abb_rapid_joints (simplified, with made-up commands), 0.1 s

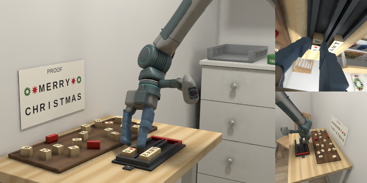R joints -8 34 111 48 46 -116, 515 199 42, -8 53 -84, -99 4 12, 31. Torso joints 120. Camera 57 1133 394, 44 -88 -20, -89 -45 1
MoveAbsJ [-7.6,34.1,111.4,48.1,46.0,-115.8], v10, fine, tool0;
g_MoveTo 31.0;
Set_torso [119.5];

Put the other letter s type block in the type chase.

MoveAbsJ [-7.9,32.3,110.5,45.6,47.2,-113.7], v150, fine, tool0;
